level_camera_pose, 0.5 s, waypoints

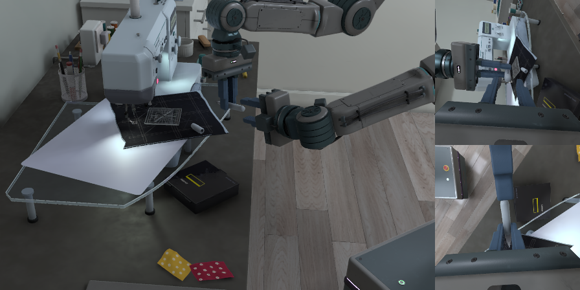R 35 623 1215, 5 99 -11, -80 -2 -60, 13. L 79 611 1156, -59 23 77, 18 97 -16, 34. Camera 821, 1 52 85, 100 -2 0
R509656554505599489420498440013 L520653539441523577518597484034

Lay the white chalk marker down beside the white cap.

R495669581494600506424500435000
